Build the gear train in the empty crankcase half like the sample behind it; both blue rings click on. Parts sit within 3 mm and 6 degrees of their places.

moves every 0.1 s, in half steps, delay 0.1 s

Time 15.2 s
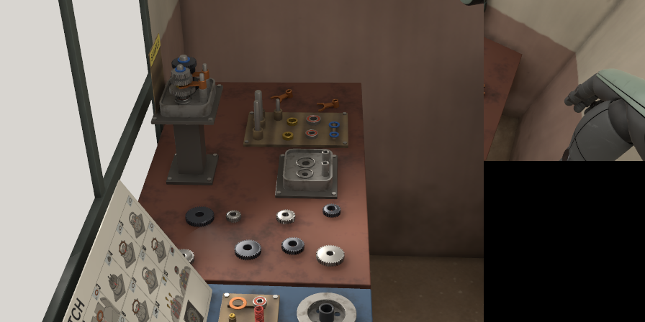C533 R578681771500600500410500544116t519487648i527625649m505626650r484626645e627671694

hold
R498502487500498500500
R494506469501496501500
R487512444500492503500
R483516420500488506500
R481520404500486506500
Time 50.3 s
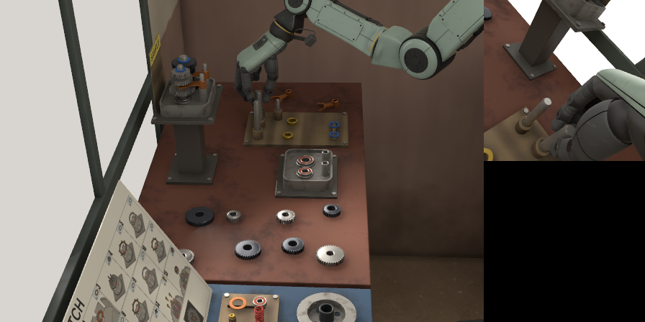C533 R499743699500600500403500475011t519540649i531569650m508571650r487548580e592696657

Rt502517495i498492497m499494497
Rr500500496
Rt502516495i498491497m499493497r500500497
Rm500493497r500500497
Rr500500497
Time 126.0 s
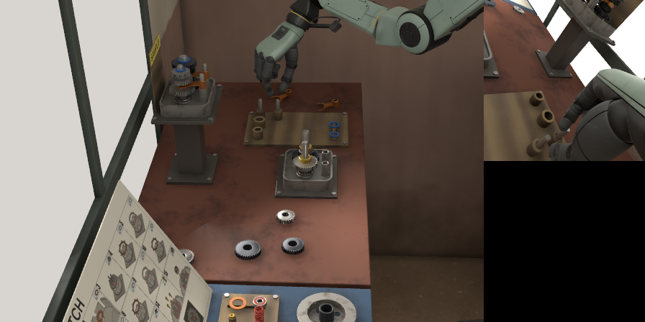C533 R510744712491599493418489444010t519535648i521576649m508552589r486549579e593688672

R504530484500502500500t501509498i501492498m500500496r500500496
R504534487t500498501i499503501m500500501r500500501
R503528494
R501518499
hold
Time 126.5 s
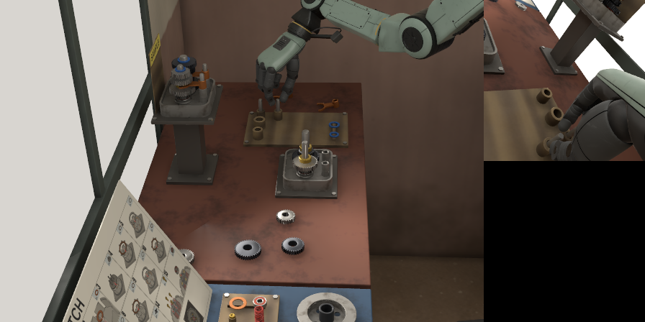C533 R510751709491599494418489444009t520537648i521576650m508552589r486549579e594690670

Rt500499500
Rt500503500i500498500
Rt500506500i501495500
Ri501494500
Rt500505500i501494500
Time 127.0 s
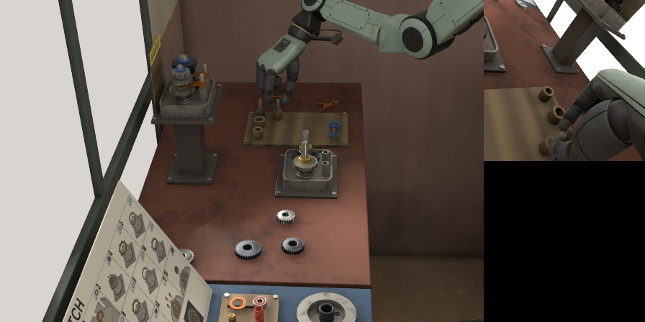C533 R510751710491599494418489444004t520540649i521574650m508552589r486549580e594690670

Rt500505500i500495500
Rt500505500i501495500
Rt500505500i501494500
Rt500503499i500496499r500500499
Rt501507497i501493497m500500498r500500497
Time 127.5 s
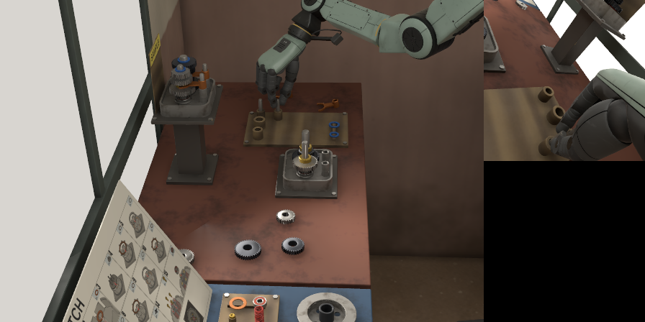C533 R511751710491599494418489444000t519543650i522569651m508552589r486549580e594690670

Rt501511496i502490496m500499496r500500496
Rr500500496
Rt501511497i501490497m500500496r500500497
Rm500500496r500500497
Rm500500496r500500497
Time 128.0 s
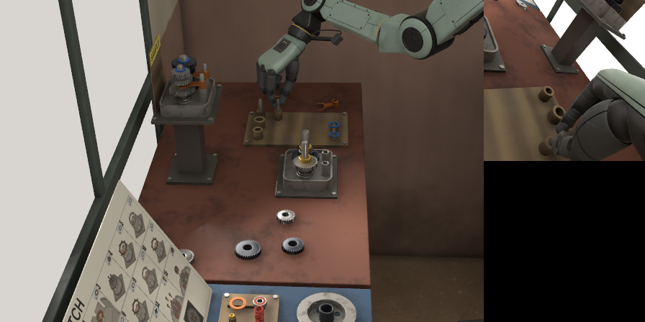C533 R511751710491599494418489444000t519544649i522568650m508552584r486549575e594690670

hold
R500496500m500500496r500501497
R500482500
R501464499m500500497r500501497
R507454490t503510497m500501498r500501497
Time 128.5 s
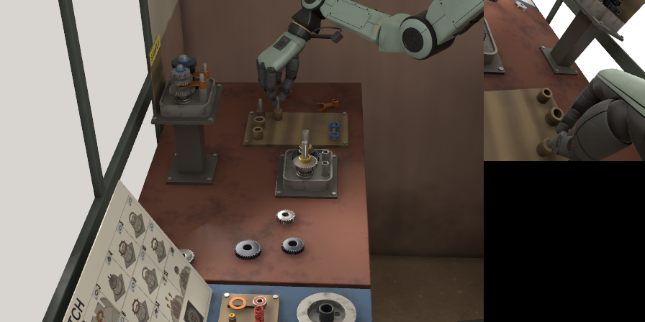C533 R511747710491599494418489444000t519544649i522568650m508552578r486550570e594691669

R514454477
R529466455
R542482435m500501499r500501499
R552492420
R556492412
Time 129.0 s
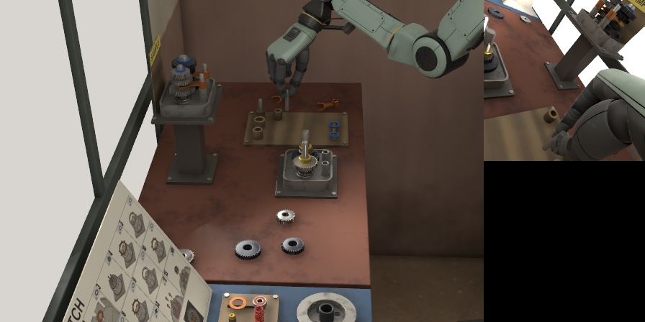C533 R518740698491599494418489444000t520544649i522568650m508553577r486551567e600698661

R557490408
R553490404
R546490400
R536490396
R523488392
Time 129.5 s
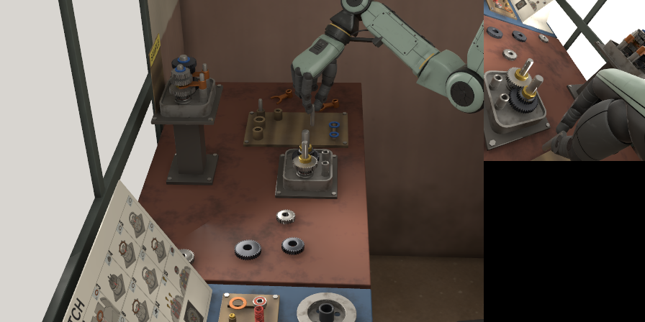C533 R532736669490599494418489444000t520544649i522568650m508554576r486552567e618711638

R512488392
R505488394
R500488398
R499490417
R499494441
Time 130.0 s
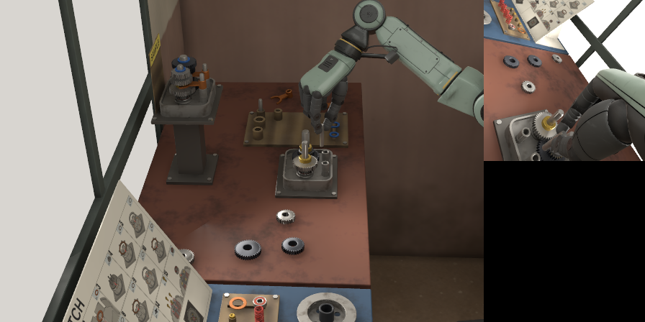C533 R534733644491599494418490444000t520544649i522568650m508554576r486552567e627713627

R499496469
R500498489
hold
hold
R500502500
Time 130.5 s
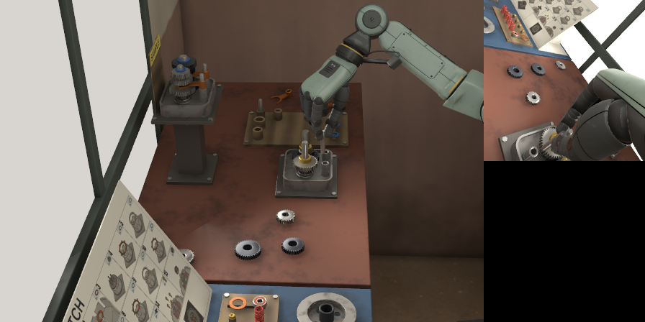C533 R534732638491599494418489444000t520544649i522568650m508554576r486552567e630713624

R504510496
R507520493
R506526494
R506524497
R501520499
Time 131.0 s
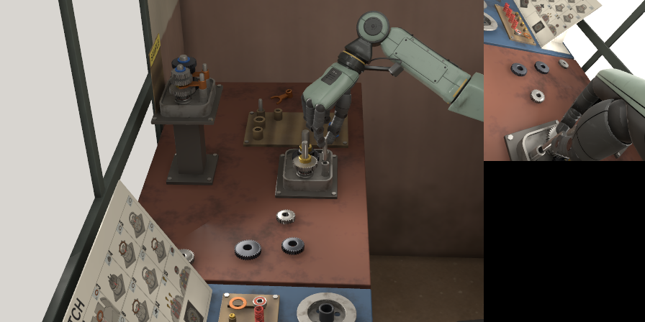C533 R535737636491599494418489444000t520544649i522568650m508554576r486552567e632714623

R500516500
hold
hold
hold
R500508500
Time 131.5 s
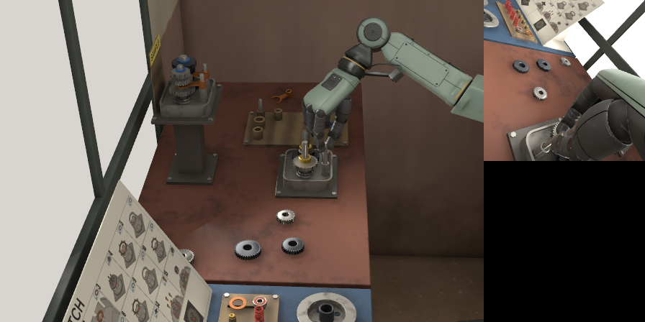C533 R535740636491599494418489444000t520544649i522568650m508554576r486552567e633714622

R500516500
R500518500
R501516499t501508498i501492498
R500510500t500503499i500497499
R500506500t500499500i500501500
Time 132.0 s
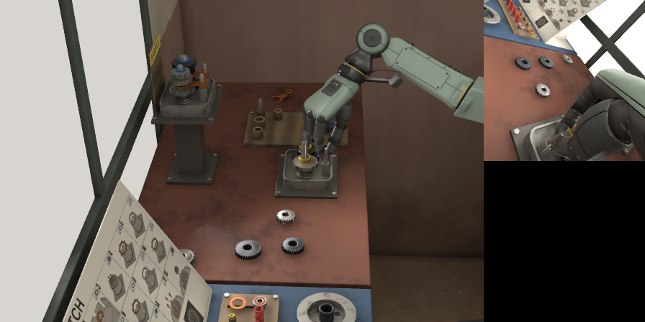C533 R535744636491599493418489444000t519544649i522568651m508554576r486552567e635714621

hold
Rt501499500i500501500
Ri500501500
Rt500497500i499503500
Rt500494500i499506500m500499503r500499504
Rm500497505r500498506
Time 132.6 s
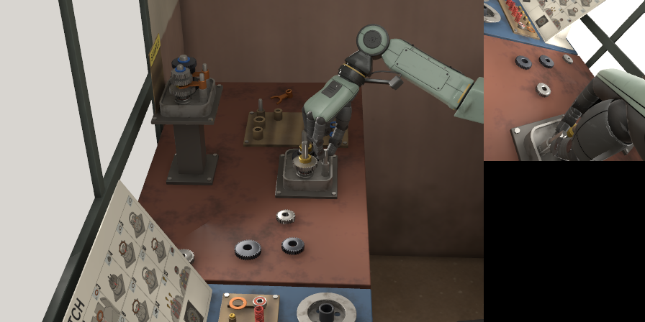C533 R535744636491599494418489444005t519539649i521573651m508553577r486551568e635714621

Rm500499508r500499507
R500498500r500499507
R500484500m500500504r500499506
R500464500t500501500i500499500m499500503r500499504
R500440511500506500500t500497500i500502500m499500503r500499502
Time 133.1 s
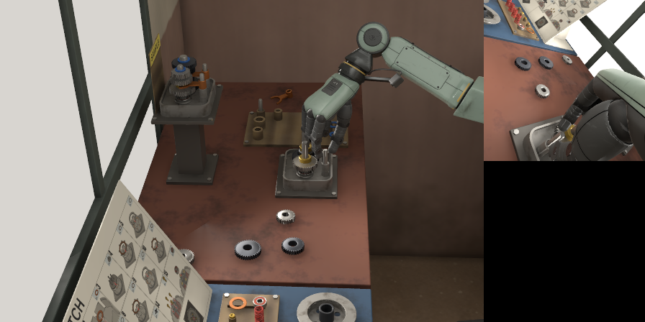C533 R535740636491599494418489444009t520536649i521576651m508552586r486549578e634714622

R503428525501512499500t500496500i500504500m500500503
R508450544500522497500m500501503r500500501
R511488561500532497500
R513512568500536497500
R513520568500536497500
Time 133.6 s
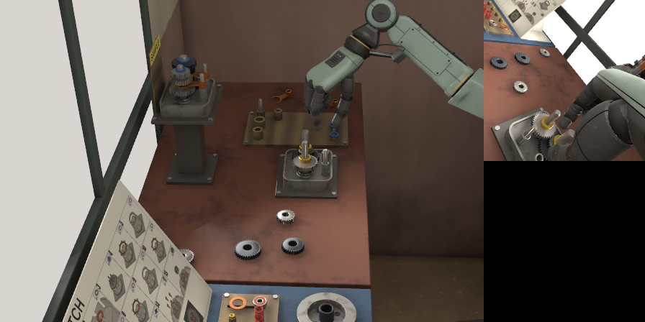C533 R537731647491599495408490462015t519532649i521580651m508553590r486548580e632714623

R513524570500536497500
R513524570500536497500
R513522570500538497500i500500499
R513522570501538496500
R512524569501536496500
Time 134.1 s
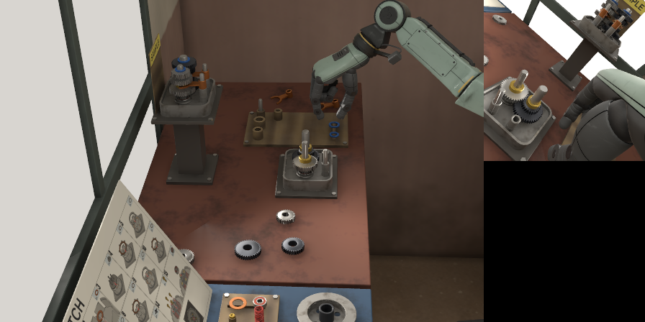C533 R541736666492600497400492495015t519532649i521580650m508553590r486549580e634714622

R512522569500536497500
R512522569500538497500
R512522569503538497500
R513524570503536497500
R513522568501536496500
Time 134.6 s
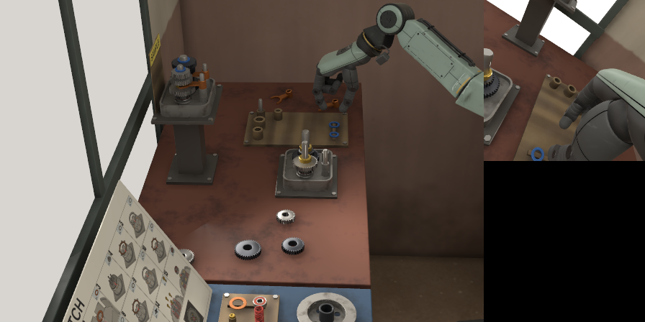C533 R544743687495600499406495532015t519532649i521580650m508553590r486549580e633714623

R512522569501536496500
R512522569503536497500
R513522570501538499500
R513522570500538497500
R512522569501536496500
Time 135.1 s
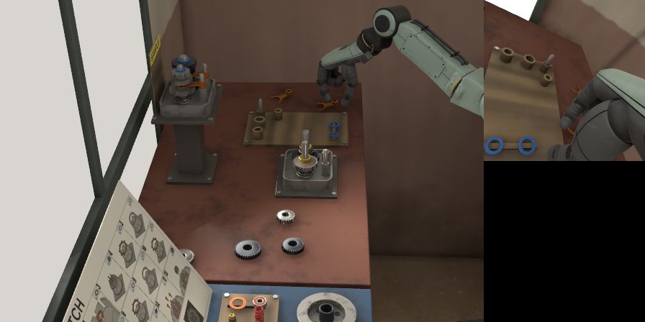C533 R548748705497600499420498560015t519532649i521580650m508553590r486549580e631713627

R512522569501536496500
R510522568501536496500
R510520562503534497500
R508516549501526499500
R506510534501518499500
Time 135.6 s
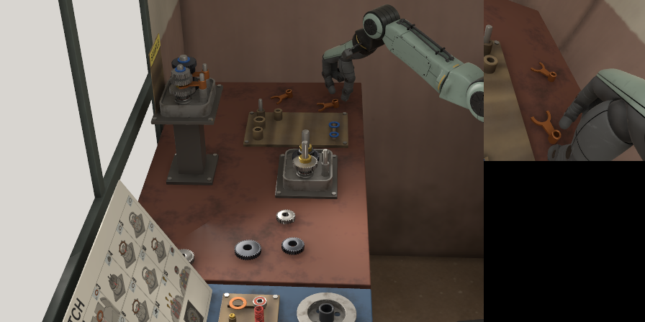C533 R551754724499600499445500584015t519532649i521580650m508553590r486549580e625712635

R503504520501510499500
hold
R500502500
hold
hold
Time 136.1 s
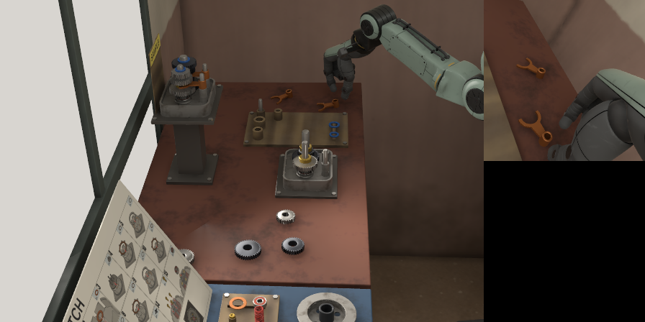C533 R552755726500600500449500586015t519532649i521580650m508553590r486549580e624712636

hold
R493508496500504500500
R486516495500510500500
R487518496500508500500
R493516499500506500500
R496520499
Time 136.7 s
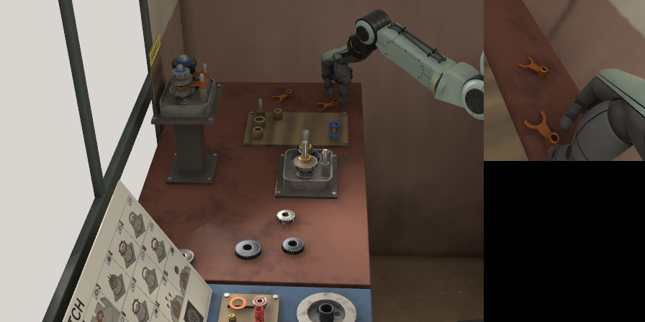C533 R550758725500600500453500588015t519532649i521580650m508553590r486549580e623712636

R499520499
R500512500
R500504500
hold
Rt500503500
Rt500506500i500497501
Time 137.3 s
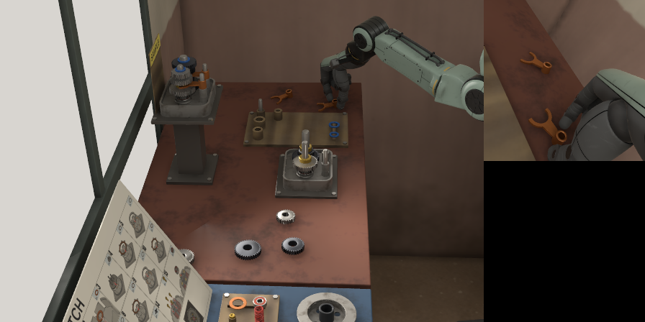C533 R549761725500600500454500589015t519532649i521580650m508553590r486549580e623712636

Rt500506500
Rt500506500i500495500
Rt500505500i500493500
Rt500505500i501493500
Rt500501499i500498499
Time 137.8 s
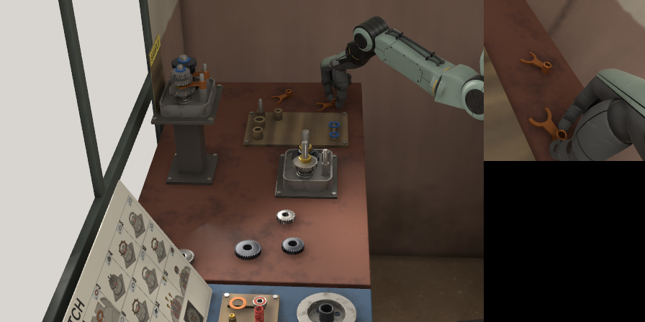C533 R549761725500600500454500589004t520540649i521574651m508553590r486549580e623712636

Rt500506498i501494498m500500499r500500499
Rt501511496i501490496m500499496r500500496
Rt501514496i502487496
Rt502513496m500500496r500500496
Rm500500496r500500497
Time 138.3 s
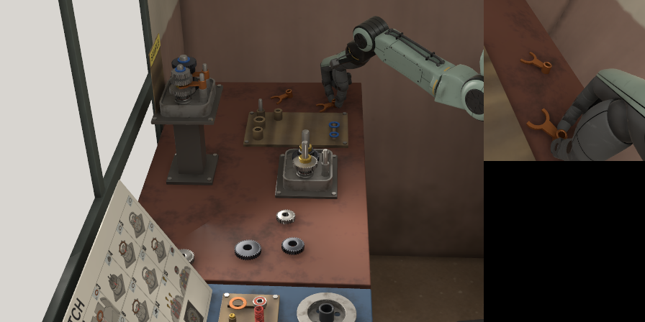C533 R549761725500600500454500589002t519542648i521572650m508552587r486549576e623712636

Rm500500496r500500497
Rm500500496r500501497
hold
R500496500m500500496r500501497
R501480499
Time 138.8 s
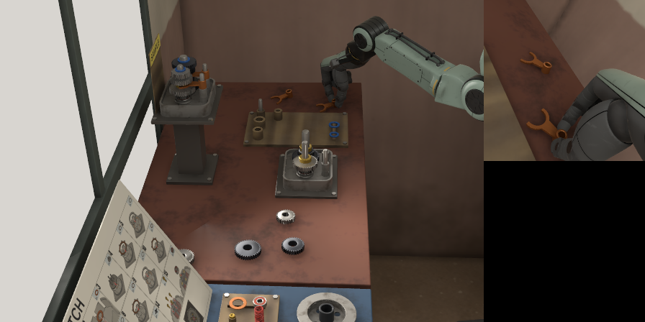C533 R549761725500600500454500589002t519542648i521572650m508553581r486550572e623712636

R500460494m500500497r500501497
R497442475501502501500m500501498
R493434452500502503500
R488444425499502504500m500501499r500501499
R486460407500504506500
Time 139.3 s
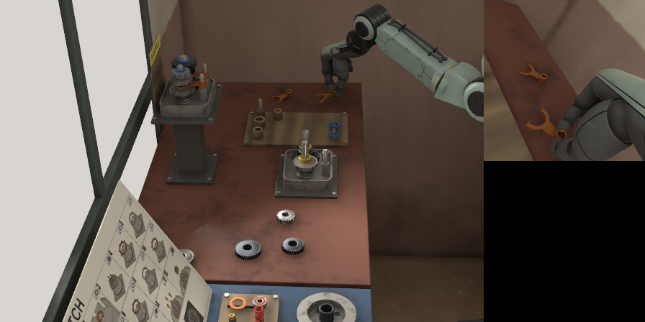C533 R548750720499600500455499589002t519542648i521572650m508553577r486551568e624712633

R486470398500506506500
R486474396497506506500
R485474397497504506500
R486474398499504507500
R486474398499504507500
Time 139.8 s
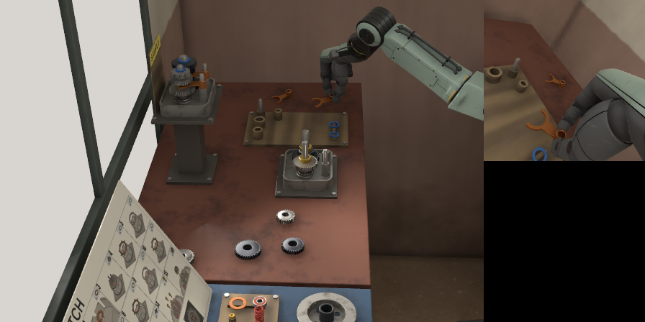C533 R544739690492600501460496591002t519542648i521572650m508554576r486552567e635714621

R485474397497504506500
R483474396497504506500
R485476397499504504500
R485480397499504504500
R485486394497504506500
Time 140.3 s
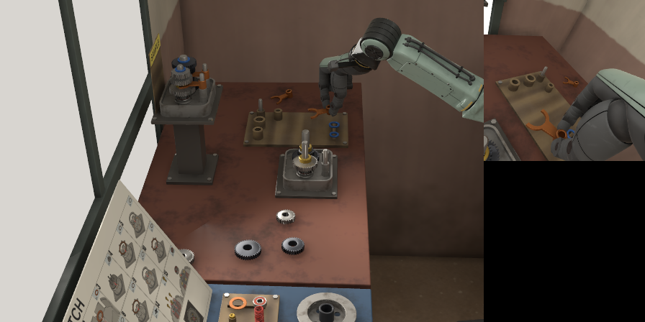C533 R540733665487599502464493593002t519542648i521572650m508554576r486552567e639714620

R486490398497504506500t504512496
R486494407497504506500
R488498428499502504500
R493500452499502501500
R495500476
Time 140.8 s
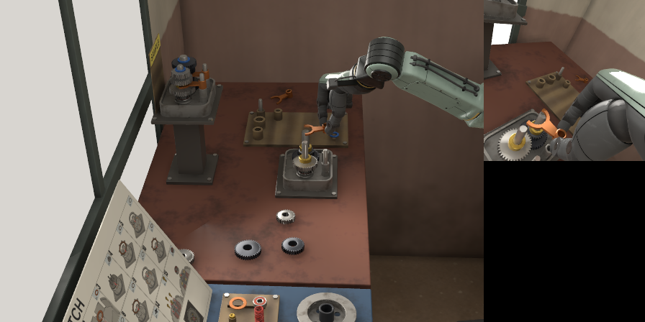C533 R536730639481598503468491594002t521542648i521572650m508554576r486552567e637714621

hold
R500500500
hold
R500500500499500501500t501512496
R500504497499506501500
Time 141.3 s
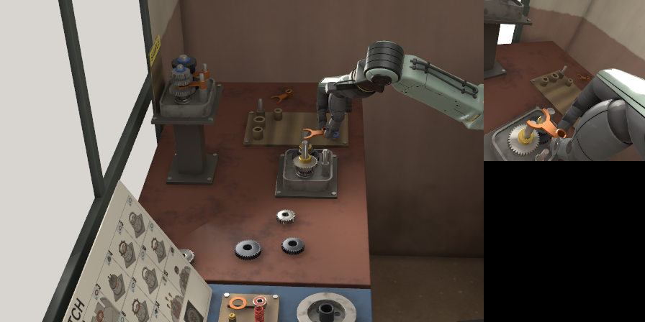C533 R536730637481598502469492595002t521542648i521572650m508554576r486552567e637714621

R500510494499512501500
R498520493497514503500
R500528494497514503500
R501530496
R501532499
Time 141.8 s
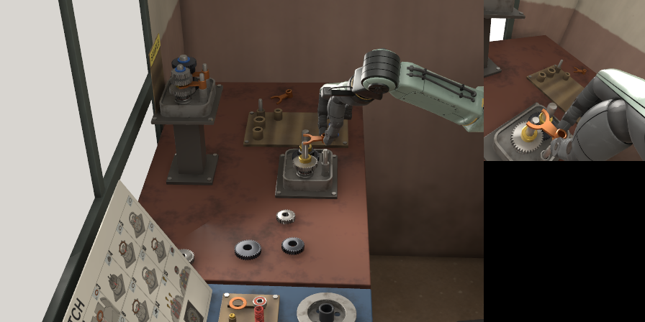C533 R536735636479598502479493598002t520542648i521572650m508554576r486552567e636714620

R501536499
R501540499500502500500
R500538500
R500530500t501509497i501491497
R500516500t500503499i500497499
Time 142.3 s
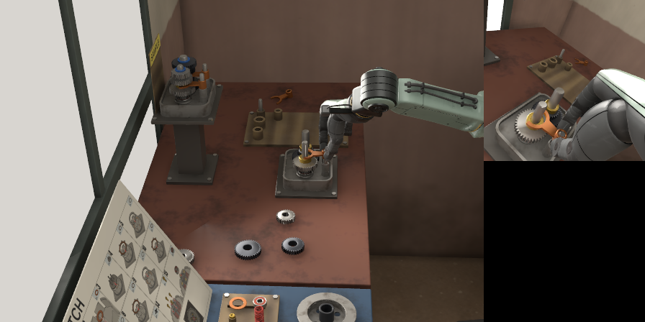C533 R536745636480598503480493598002t520542648i521572650m508554576r486552567e639714621

R503506500t500499500i500501500
R501502501
R500500500t500499500i500501500
hold
Rt500497500i499502500
